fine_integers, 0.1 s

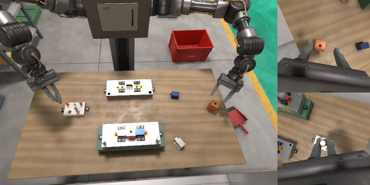R 573 -302 202, 44 24 -87, 49 -87 0, 17. L 570 531 115, 41 -31 -86, -60 -80 0, 64. Camera 926 38 836, -49 7 -87, 7 100 3
57313,-30160,20182,-28200,-7390,-7555,1717,56994,53121,11528,27303,-9008,7515,6442

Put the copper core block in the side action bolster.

57295,-30192,20224,-28198,-7380,-7566,1,57741,53970,9710,27377,-9049,7444,6441
